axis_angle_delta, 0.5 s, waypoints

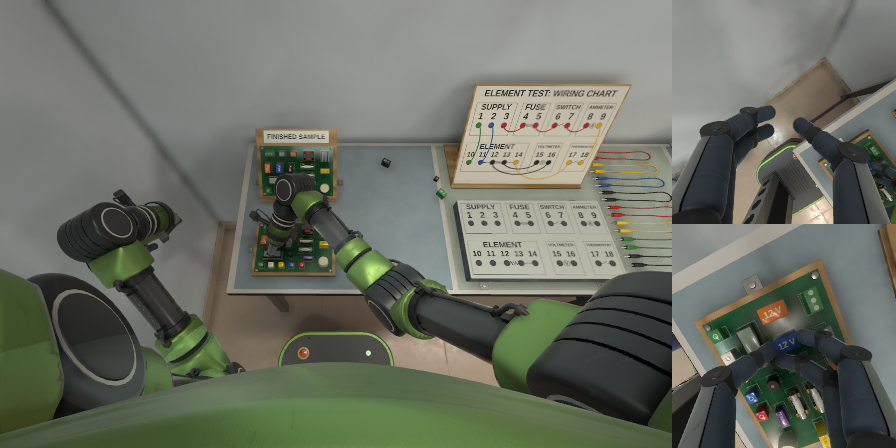R 429 171 5, 9 23 -97, 94 -34 1, 7, tips 0 -15 144, 12 21 147, -12 -3 138. L 362 401 202, 14 40 -91, 74 -65 -17, 19, tips 0 19 145, 12 -18 147, -12 -18 147. Base. Head 0 65. Camera 91 1 851, 42 0 -91, 0 -100 0

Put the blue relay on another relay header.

right position: -0.1 -0.2 -1.4; rotation: -0.64 0.75 0.16 0.6; gripper: 0.0; thumb: 0.0 2.7 -1.4; index: 0.0 -3.0 -1.2; middle: 0.0 -0.2 -0.1
left position: 0.0 0.0 0.0; gripper: 1.9; thumb: 0.0 0.0 0.0; index: 0.0 0.0 0.0; middle: 0.0 0.0 0.0
base: 0.0 0.0 0.0
